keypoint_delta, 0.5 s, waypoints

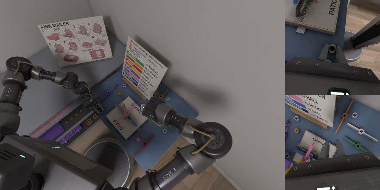R 61 808 262, 4 91 42, 99 0 -11, 22. L -285 945 270, 49 71 -51, -72 0 -69, 25. Base. Camera 961, 2 92 38, 100 -2 0

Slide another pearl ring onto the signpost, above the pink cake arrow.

R500500500 L500476499519501518483501484 B500500500
